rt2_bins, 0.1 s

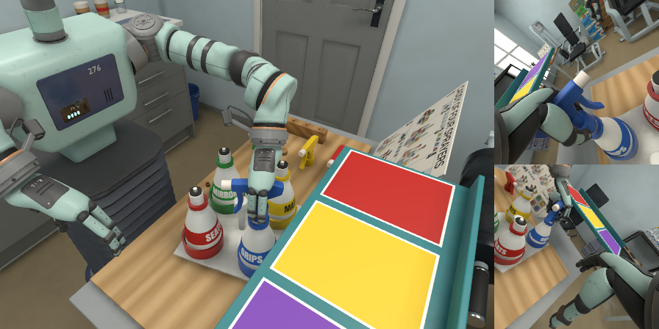R 455 -232 254, 0 0 -100, 96 27 0, 81, tips 13 -10 103, 20 89 104, 5 89 105. L 601 -10 201, 0 0 -100, -49 87 0, 29, tips 12 -18 104, 20 -59 105, 5 -60 105. Base. Camera 792 -306 607, -44 61 -66, 82 57 -2

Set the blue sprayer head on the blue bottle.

0 128 128 128 128 128 128 0 128 128 128 128 128 128 128 128 128 128 128 128 128 128 128 211 127 130 129 128 127 128 128 128 128 128 128 128
